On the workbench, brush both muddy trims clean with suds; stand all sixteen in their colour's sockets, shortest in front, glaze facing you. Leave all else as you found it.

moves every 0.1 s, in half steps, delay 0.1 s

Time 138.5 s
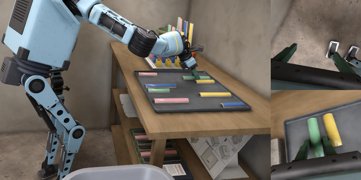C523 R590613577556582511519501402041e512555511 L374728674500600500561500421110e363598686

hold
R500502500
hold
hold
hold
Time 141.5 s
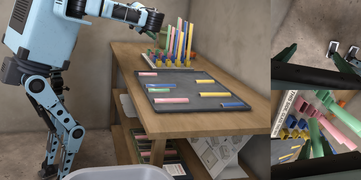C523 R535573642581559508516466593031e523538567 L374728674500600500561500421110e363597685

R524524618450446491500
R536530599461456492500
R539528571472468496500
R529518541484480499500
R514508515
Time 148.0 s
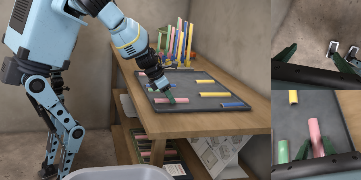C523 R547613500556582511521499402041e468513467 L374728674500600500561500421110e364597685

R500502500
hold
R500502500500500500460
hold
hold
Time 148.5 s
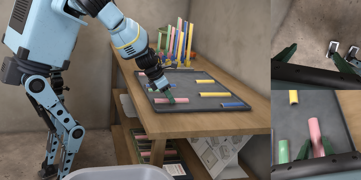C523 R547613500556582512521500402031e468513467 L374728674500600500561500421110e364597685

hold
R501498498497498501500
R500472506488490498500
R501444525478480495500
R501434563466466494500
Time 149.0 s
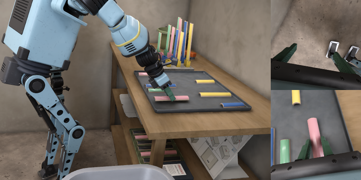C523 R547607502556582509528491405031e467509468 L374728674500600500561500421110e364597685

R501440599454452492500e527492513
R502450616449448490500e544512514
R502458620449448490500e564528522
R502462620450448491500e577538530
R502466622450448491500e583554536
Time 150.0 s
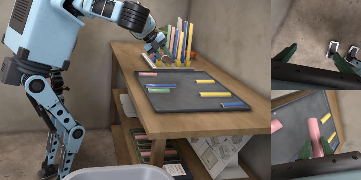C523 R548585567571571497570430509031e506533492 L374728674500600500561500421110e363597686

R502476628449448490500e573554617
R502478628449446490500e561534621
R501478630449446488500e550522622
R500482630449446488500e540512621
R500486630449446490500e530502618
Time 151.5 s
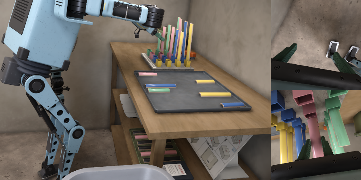C523 R547579648580557518478500598031e524537564 L374728674500600500561500421110e363598686

hold
hold
R501512498
R501526498
R501534498
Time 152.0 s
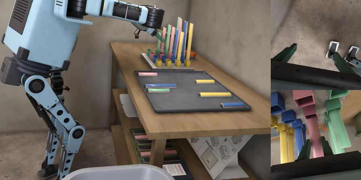C523 R547582648580557517479500598031e524538564 L374728674500600500561500421110e363598686

R500538500
R500542500
R500538500
R500524500
R500508500
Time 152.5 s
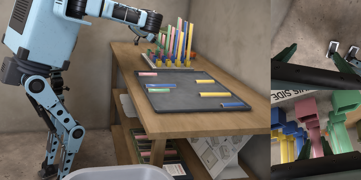C523 R547591648580557517479500598031e522543564 L374728674500600500561500421110e363598686

hold
hold
R500504500502500501510
hold
R500500500500500500500
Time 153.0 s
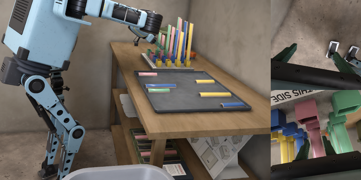C523 R547592648580557518479499598041e522543564 L374728674500600500561500421110e363598686

R500498500
R496498499
R471492493
R448484480502502501500e502492494
R454482440508508502500
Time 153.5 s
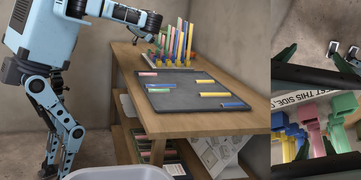C523 R541590646580557518479499598041e523543563 L374728674500600500561500421110e363597686

R473484399518518503500
R490492376536538507500
R501496370551556512500
R506500372559564512500
R508502375563566511500
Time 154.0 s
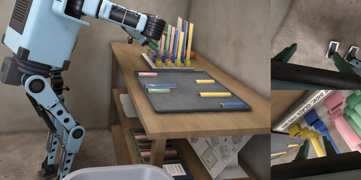C523 R538587614580559509518463591041e523547537 L374728674500600500561500421110e364597685

R509504377565568514500e476502388
R508506381565568514500
R508508387563568513500
R507510389563566513500
R507510391565566512500
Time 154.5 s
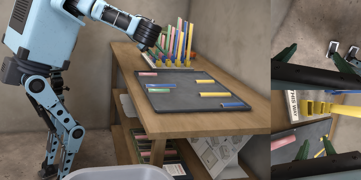C523 R541589582573568499566430527041e513544506 L374728674500600500561500421110e364597685

R505512395565568512500
R505516397565568514500
R504518399565566514500
R503520403565566514500
R500526406565566514500
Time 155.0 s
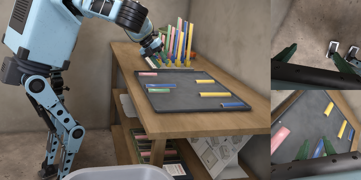C523 R542594553562578501564450442041e496522481 L374728674500600500561500421110e364597685

R494536417565566512500e435436459
R488546431563564511500e448460471
R482548465551552512500e475488486
R478542495537538509500e497510497
R487526508520520504500
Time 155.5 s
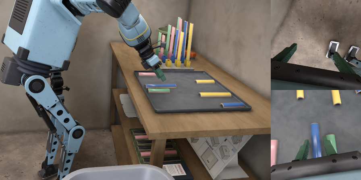C523 R538606539556582512525497403041e485514475 L374728674500600500561500421110e363597685

hold
hold
R500500500500500500500
hold
hold
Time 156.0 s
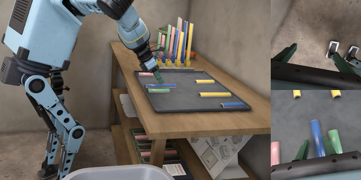C523 R538607540556582512522500403041e486515475 L374728674500600500561500421110e364597685

R503504497502500501500
R508508494
R508516494
R503524499
R502524501
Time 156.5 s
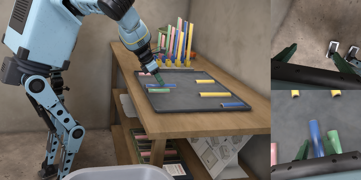C523 R539610539556582513522500402041e487516475 L374728674500600500561500421110e363597685

R502520501
R500512500
hold
hold
R500504500499500502460
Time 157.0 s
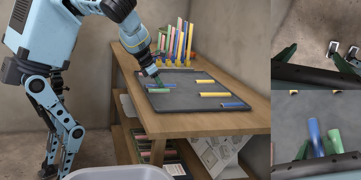C523 R539613539556582513522500403041e488517476 L374728674500600500561500421110e364597685

hold
hold
hold
R500498500498498499500
R501474503492490500500
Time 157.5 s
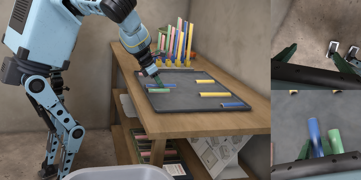C523 R539613539556582513523500403031e488517476 L374728674500600500561500421110e364597685

R503446511480480496500
R503432539461460492500
R507432565445444489500
R511442581437436487500
R513450588435434486500
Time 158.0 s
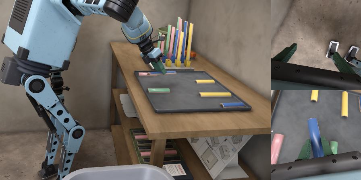C523 R541596552559580504557462427031e493520480 L374728674500600500561500421110e363597685

R512456590435434486500
R511460591435434486500
R513464594435434486500e566564583
R515466595435434486500e561548592
R515468595435434486500e553538592
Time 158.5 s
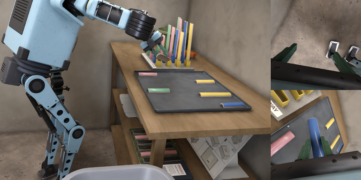C523 R544585577570572498571430506031e512539501 L374728674500600500561500421110e364597685

R514474596437434487500e546524594
R513476598437434487500e540510592
R513476598437434487500e533500588
R512480602437434487500e528492586
R514484605437434487500e524484585
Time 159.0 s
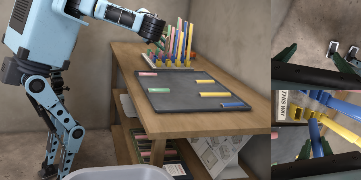C523 R548578605579562504534451580031e522541527 L374728674500600500561500421110e364597685

R515490605437434487500e519480581
R515498601439436487500e515478574
R512508581451446489500e508482555
R510514555464460493500e504488535
R505510525482478497500
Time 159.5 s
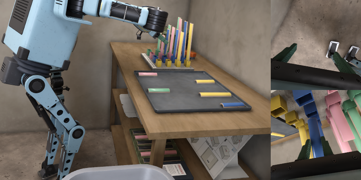C523 R551578629580557516482498598031e526536545 L374728674500600500561500421110e364597685

R500504506
R500500500500500500500
hold
R501502498
R499514497
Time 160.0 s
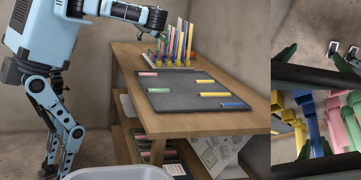C523 R551579630580557517479500598031e526536545 L374728674500600500561500421110e363597685

R499526497
R498534499
R500538500
R500540500499500497500
R500538500
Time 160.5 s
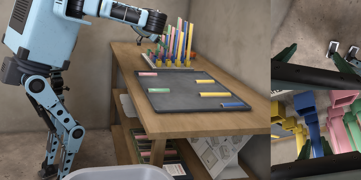C523 R551588630580557517479501598031e525541546 L374728674500600500561500421110e363597685

R500524500500500500500
R500508500
hold
hold
R500502500499500502510
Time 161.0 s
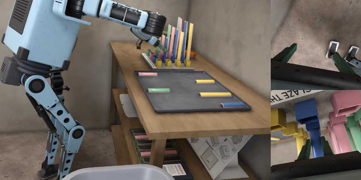C523 R551591629581557517479500598031e524542546 L374728674500600500561500421110e364597685

hold
R500502500500500500500
hold
R484496497
R457488491
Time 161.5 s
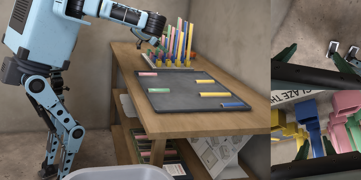C523 R550591629580557517479500598041e524543546 L374728674500600500561500421110e363597685

R455484463512512502500
R483490421532534506500
R517498392547550510500e489506409
R540502385555556511500e484498397
R550504388558558510500
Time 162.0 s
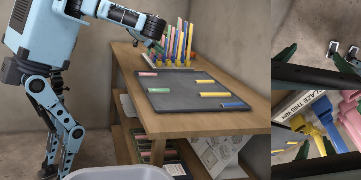C523 R549589608581558509512468594041e522544528 L374728674500600500561500421110e364597685

R553506389558560510500
R557506392560562510500
R559510393561562513500
R560510393562562511500
R560510395562562511500
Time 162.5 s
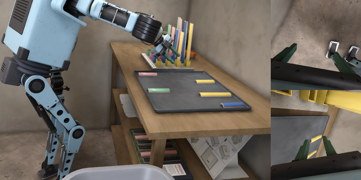C523 R565592578575566498560431541041e513540503 L374728674500600500561500421110e363597686

R559512397562564511500
R561512399563564511500
R562514400563562511500
R562516402562562511500
R561516404561562513500
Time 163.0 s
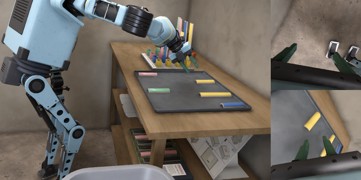C523 R582596550565576498568440458041e504531489 L374728674500600500561500421110e363598686

R563518404561562513500
R564522407562562511500
R563530411562560511500
R552530428554554508500
R535532456542542507500
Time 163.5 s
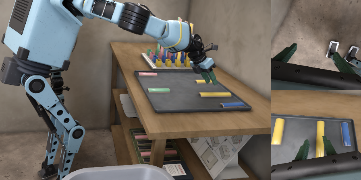C523 R599603525557582508531487406041e502531488 L374728674500600500561500421110e363598686

R519526481528526504500
R507512492512512502500
hold
hold
hold
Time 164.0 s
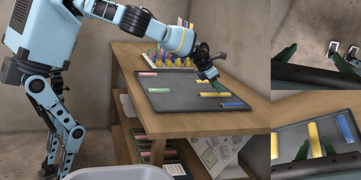C523 R601607522557582511519500402041e503532489 L374728674500600500561500421110e363597686

R500508508497500501500
R500518515497500503500e509506511
R501524511497500503500e512506514
R503524503
R500524500
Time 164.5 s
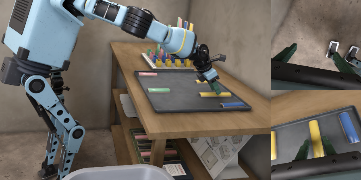C523 R601611525555583510519499402041e505534491 L374728674500600500561500421110e363597686

R498522499
R500510500
hold
hold
R500504500500500500460
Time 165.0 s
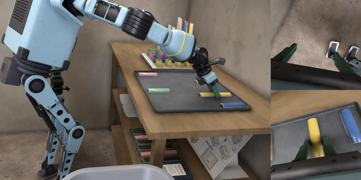C523 R601613524556583510519499402041e506535492 L374728674500600500561500421110e363597685

hold
hold
hold
R499488502494494500500
R496462505486486498500
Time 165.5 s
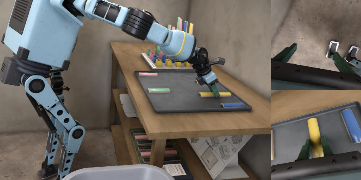C523 R601613525555583510521497402031e505535492 L374728674500600500561500421110e363598685

R487436523470470495500
R469428551452450492500
R456434574440438490500
R452444581435436488500
R452454586435434488500
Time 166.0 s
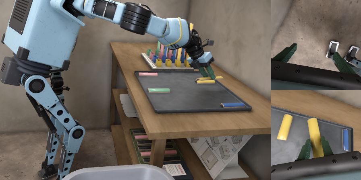C523 R592595539561579499559454433031e504530489 L374728674500600500561500421110e363597685

R451460590437434489500
R451462590437434489500
R451464590437434489500
R451468591437434489500
R452472594437434489500e529512541
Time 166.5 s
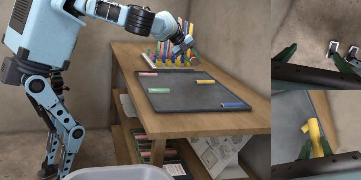C523 R579584564572569496569429515031e509533495 L374728674500600500561500421110e363597685

R452474594437434489500e531510547
R451474596437434489500e531514554
R448480599437434489500e532512558
R448484601437434489500
R450488602437434489500
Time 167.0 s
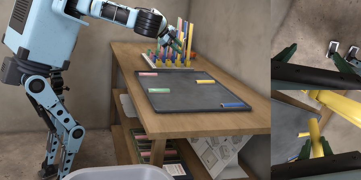C523 R564577591580560505527456585031e518536511 L374728674500600500561500421110e363597685

R452496602437434489500
R458504588444442491500
R474514563456454493500
R489516536472470496500e509494526
hold
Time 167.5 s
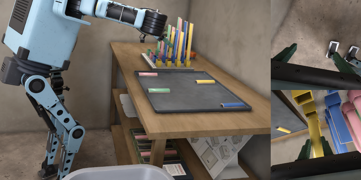C523 R555579611580558516480500598031e523537526 L374728674500600500561500421110e363597685

hold
R498500499500500500500
hold
hold
R500514500501500498500
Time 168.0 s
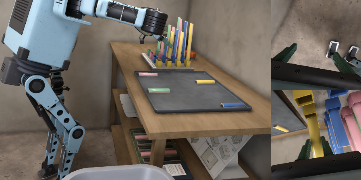C523 R555579612580558517479501598031e523537526 L374728674500600500561500421110e363597685

R501526498
R501536498
R500538500
R500542500
R500538500
